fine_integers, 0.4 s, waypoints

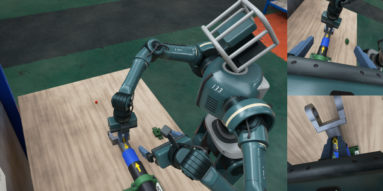R 504 71 149, 0 1 -100, -99 -15 0, 14. L 413 280 359, 23 -82 -52, -95 -32 7, 110. Base. Camera 573 798 1021, -15 -74 -66, -98 19 2
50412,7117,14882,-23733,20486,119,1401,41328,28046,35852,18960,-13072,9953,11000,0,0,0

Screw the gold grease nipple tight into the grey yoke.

50390,7118,14888,-19260,24801,199,815,41338,28072,35829,18960,-13069,9951,11000,-4,37,12
